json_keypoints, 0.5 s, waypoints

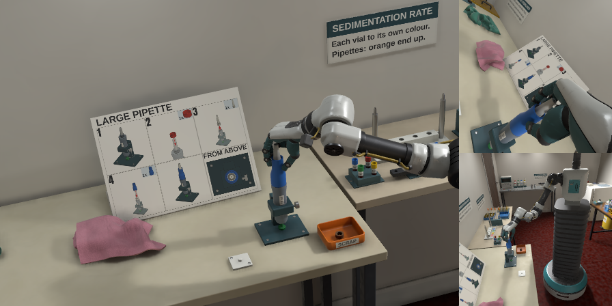R 526 -429 1011, 24 -14 -96, 87 -41 28, 19, tips 14 29 123, 24 64 125, 1 61 124, -10 43 56, -21 41 51. Base. Camera 384 1065 1910, 15 -86 -50, -99 -12 -10
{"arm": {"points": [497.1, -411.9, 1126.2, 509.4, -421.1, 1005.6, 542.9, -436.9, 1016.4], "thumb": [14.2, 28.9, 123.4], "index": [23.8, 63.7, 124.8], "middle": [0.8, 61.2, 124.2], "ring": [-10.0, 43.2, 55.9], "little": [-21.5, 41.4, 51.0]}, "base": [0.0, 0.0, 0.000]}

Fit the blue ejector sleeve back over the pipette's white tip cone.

{"arm": {"points": [496.2, -413.6, 1109.0, 515.1, -425.8, 990.6, 534.7, -435.1, 996.8], "thumb": [20.4, 67.8, 104.8], "index": [21.0, 43.0, 117.0], "middle": [5.4, 42.5, 115.6], "ring": [-10.2, 43.5, 55.6], "little": [-21.0, 40.9, 51.4]}, "base": [-0.2, 0.0, -0.001]}
